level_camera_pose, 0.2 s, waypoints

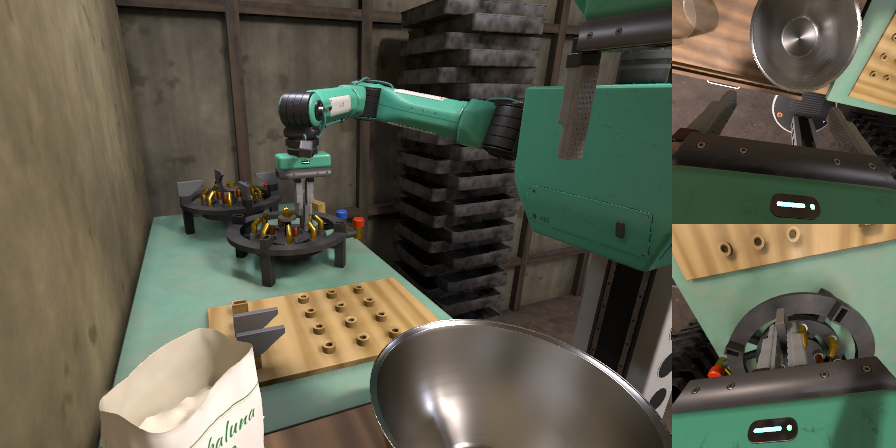R -71 240 814, 0 100 0, -94 0 -33, 9. L 228 43 282, 0 100 0, -40 0 92, 110. Base. Camera 420, 0 32 95, 100 0 0
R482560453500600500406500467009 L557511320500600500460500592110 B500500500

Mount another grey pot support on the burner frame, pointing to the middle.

R485559457500600500412500452000 L557511321
